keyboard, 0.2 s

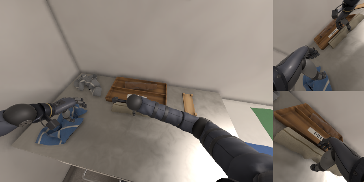R -6 568 397, 0 100 0, 18 0 98, 75, tips 15 2 124, 21 92 125, 4 92 125, -13 92 121, -28 92 108. L -299 469 299, 7 98 16, -41 18 -90, 69, tips 15 -5 125, 21 -89 126, 4 -89 125, -13 -89 122, -27 -90 109. Base. Head -6 46. Camera 1482, 0 72 70, 100 0 0

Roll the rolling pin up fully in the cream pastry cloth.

R> a1 f1 s2 L> x1
